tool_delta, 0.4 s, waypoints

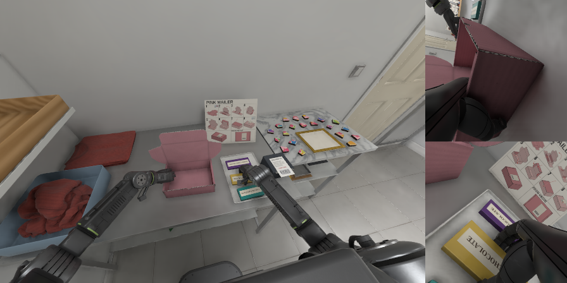R 161 666 398, 2 100 2, -18 -1 98, 53, tips 12 3 104, 18 69 105, 3 70 105, -11 69 102, -23 68 91. L -232 662 387, -15 85 51, -98 -5 -21, 4, tips 12 -32 103, 16 -48 104, 3 -49 104, -10 -49 102, -24 -49 92. Base. Camera 1522, 0 71 71, 100 0 0

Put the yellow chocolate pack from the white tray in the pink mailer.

R499501477492500500485t502525497i500490499m501493499r500496499l500498500 L500499501501500499496t503474487i500512495m501504499r500505498l500502500 B500500500
